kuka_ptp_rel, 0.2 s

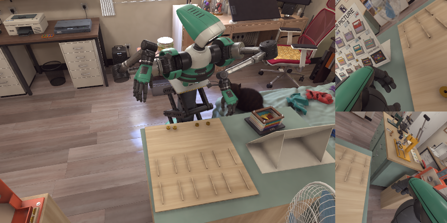R joints 131 102 -70 127 -100 115 -126, 327 -449 308, 0 0 -100, 76 -65 0, 96, tips 15 -12 123, 21 106 124, 4 106 125, -13 107 122, -28 104 102. L joints 124 26 -108 127 65 -82 107, 425 3 94, 1 1 -100, -100 -6 -1, 29, tips 15 -25 124, 24 -69 125, 6 -69 126, -10 -40 66, -21 -39 60. Torso joints 190. Base. Camera 1133 -711 925, -68 32 -66, 42 91 0

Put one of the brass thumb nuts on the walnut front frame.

R: PTP_REL {A1 -0.11, A2 0.22, A3 -0.16, A4 0.26, A5 -0.03, A6 -0.18, A7 0.09}
L: PTP_REL {A1 -2.26, A2 -9.55, A3 1.29, A4 -5.27, A5 0.04, A6 -1.20, A7 2.76}
SET_torso({t1 1.4})
